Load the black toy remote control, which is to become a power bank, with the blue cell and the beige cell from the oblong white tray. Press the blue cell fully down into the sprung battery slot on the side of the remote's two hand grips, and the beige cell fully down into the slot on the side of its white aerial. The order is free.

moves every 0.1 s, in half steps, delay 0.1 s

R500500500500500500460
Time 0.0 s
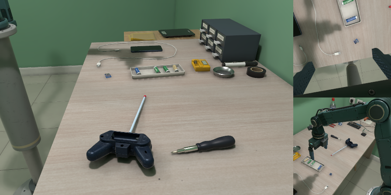C530 R479521446500600500510500401110

R503510495500508500460
R510524490500522503460
R517542483501538506500
R522558476500552507500
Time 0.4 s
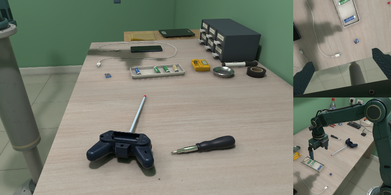C530 R480525444499600500499500400110

R527566473500562507500
R528570471503564507460
R528568471504564505460
R527570473504564505460
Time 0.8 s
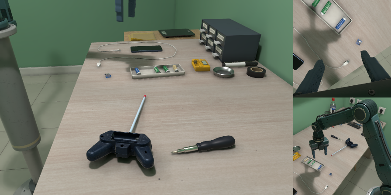C530 R486539438494600503455500411070

R527570475504564505460
R529570474505564506460
R529570474507564505500
R527570475508564503500
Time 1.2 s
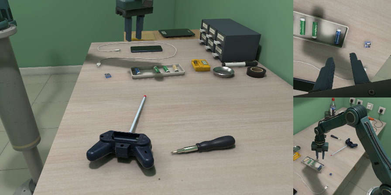C530 R493556432492599511415500447027

R524562480506556502500
R518548486504542501500
R510528493503526500500
R502512497
